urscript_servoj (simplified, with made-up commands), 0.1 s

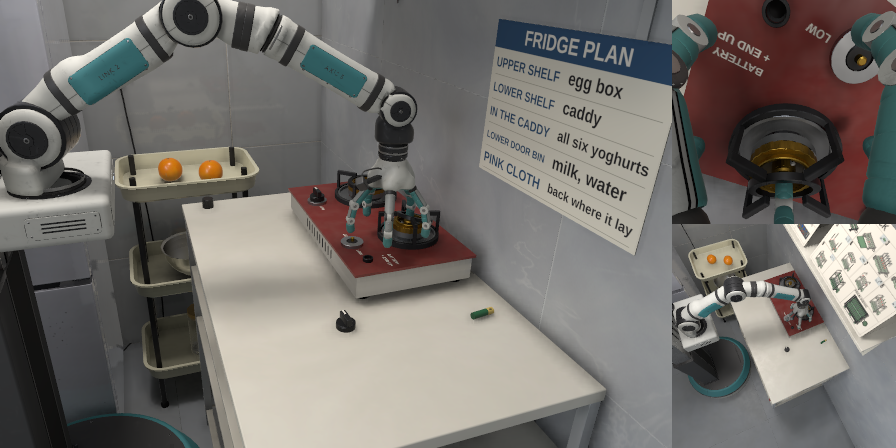R joints 12 49 71 0 61 -77, 710 -137 128, -1 0 -100, 43 90 0, 146, tips 0 -81 147, 77 -25 147, 47 65 147, -48 66 147, -77 -25 147. Torso joints 697. Base. Camera 236 -1107 626, 31 85 -42, 94 -34 2
servoj([0.2079, 0.8550, 1.2307, -0.0024, 1.0591, -1.3377])
rq_move(20)
set_thumb([0.000, -0.081, 0.147])
set_index([0.077, -0.025, 0.147])
set_middle([0.047, 0.065, 0.147])
set_ring([-0.048, 0.066, 0.147])
set_little([-0.077, -0.025, 0.147])
set_torso([0.697])
set_base([0.000, 0.000, 0.0000])

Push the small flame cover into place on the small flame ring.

rq_move(19)
set_middle([0.048, 0.066, 0.147])
set_ring([-0.048, 0.065, 0.147])
